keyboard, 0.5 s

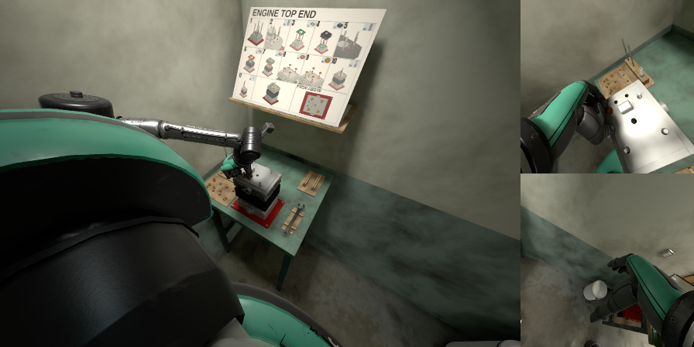R 577 148 -108, 0 100 0, 68 0 73, 96, tips 15 -12 123, 21 106 124, 4 106 125, -13 107 122, -28 104 102. L -65 449 430, 18 98 5, 81 -12 -57, 5, tips 17 -32 107, 18 -60 109, 6 -44 65, -10 -42 58, -22 -42 52. Base. Head 43 45. Camera 641, 0 71 70, 100 1 0

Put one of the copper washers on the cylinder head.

L> f7 x5
